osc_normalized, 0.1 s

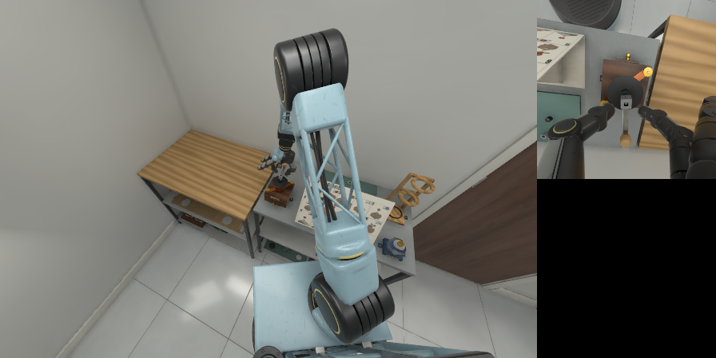R 693 68 235, 3 4 -100, 40 92 5, 38, tips 0 -32 176, 30 122 159, 0 30 178, -30 125 157. Base. Camera 17 197 986, 64 -5 -77, -8 -100 0

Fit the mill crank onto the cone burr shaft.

[0.000, 0.004, 0.000, -0.003, -0.001, 0.009, 0.50, 0.000, 0.000, 0.000, 0.000, 0.000, 0.000, 0.000, 0.000, 0.000, 0.000, 0.000, 0.000, 0.000, 0.000, 0.000]
